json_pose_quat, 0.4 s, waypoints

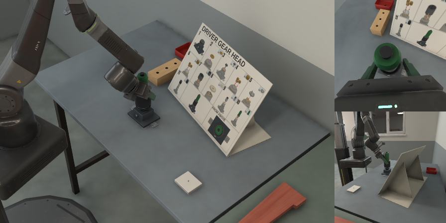R 443 -248 894, 62 8 -78, 13 -99 1, 72. Base. Camera -607 -1080 2022, 61 42 -67, 57 -82 0
{"arm": {"position": [0.443, -0.248, 0.894], "rotation": [0.018, -0.941, -0.061, -0.333], "gripper": 0.072}, "base": [0.000, 0.000, 0.000]}

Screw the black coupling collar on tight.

{"arm": {"position": [0.444, -0.247, 0.894], "rotation": [0.087, -0.907, -0.255, -0.323]}}
